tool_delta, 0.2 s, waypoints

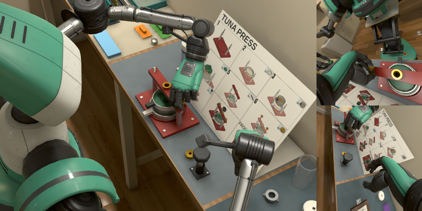R 187 872 608, 0 100 -1, 22 1 98, 34, tips 15 22 124, 23 71 126, 6 71 125, -10 40 66, -21 39 60. L 56 919 861, 0 100 0, 45 -1 89, 17, tips 18 -30 124, 25 -64 125, 5 -60 124, -10 -43 56, -22 -42 51. Base. Camera 1041, -1 74 68, 100 1 0

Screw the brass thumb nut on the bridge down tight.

R501500500500500500499t500499500i500499499m500500499r500501499l500500499 L501499499500500521485t497469486i496518493m501512495r500501501l501500500 B500499500
